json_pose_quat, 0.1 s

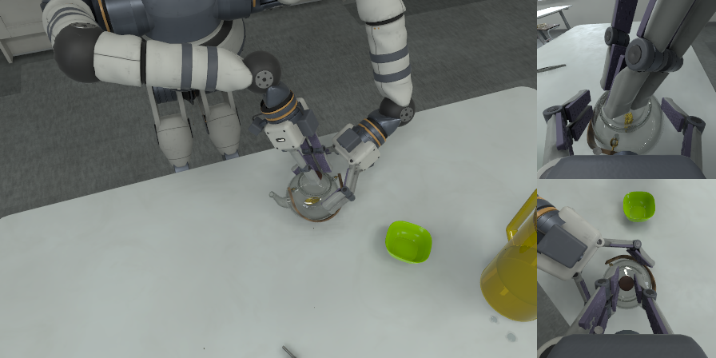R 469 159 108, 34 37 -87, 74 -67 0, 24. L 470 154 56, 22 -84 -49, -97 -21 -9, 105. Camera 919 -94 744, -58 20 -79, 32 95 0
{"right": {"position": [0.469, 0.159, 0.108], "rotation": [0.105, -0.882, -0.394, -0.237], "gripper": 0.024}, "left": {"position": [0.470, 0.154, 0.056], "rotation": [0.287, 0.655, -0.561, 0.417], "gripper": 0.105}}

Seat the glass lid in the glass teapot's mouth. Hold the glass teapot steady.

{"right": {"position": [0.469, 0.159, 0.105], "gripper": 0.019}, "left": {"gripper": 0.103}}
